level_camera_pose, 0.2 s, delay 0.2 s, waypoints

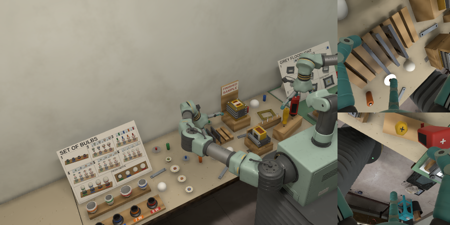R 553 1070 1294, 0 100 0, 90 0 44, 142, tips 0 -112 126, 62 35 146, -61 35 146. L 88 1237 1331, 45 86 22, 77 -50 38, 142, tips 0 112 126, 60 -35 146, -60 -35 147. Base. Camera 1344, -7 63 77, 99 12 0
R638767573500600500590500544142t500500500i500500500m500500500 L522809583545586522577450538142t500500500i500500500m500500500 B500500500

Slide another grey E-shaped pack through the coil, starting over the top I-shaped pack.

R638767574500600500590500544142t500500501 L522816583i501500501
